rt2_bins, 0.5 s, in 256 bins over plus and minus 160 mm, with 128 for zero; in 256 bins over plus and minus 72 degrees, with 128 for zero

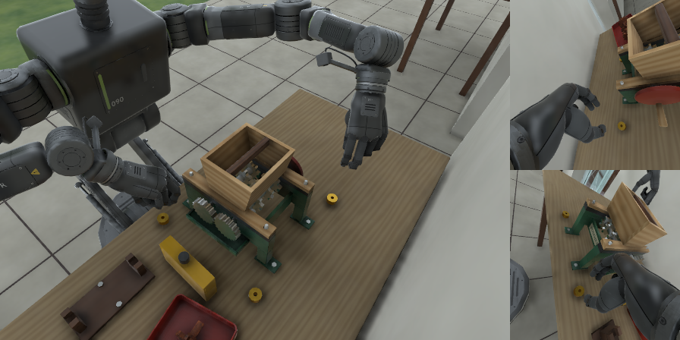R 362 -151 869, 0 0 -100, 64 77 0, 38, tips 15 20 124, 24 73 126, 6 73 125, -10 41 66, -21 39 59. L 653 167 964, -1 -1 -100, -51 86 -1, 38, tips 15 -20 124, 23 -73 125, 6 -73 125, -10 -40 66, -22 -39 59. Base. Camera 781 -344 1455, -39 53 -76, 78 62 3

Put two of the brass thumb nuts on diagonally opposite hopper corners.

0 128 128 102 128 128 128 154 128 128 128 128 128 128 128 128 128 128 128 128 128 128 128 129 129 39 128 128 128 154 128 128 128 128 128 128 128 128 128 128 128 128 128 128 128 128 128 128
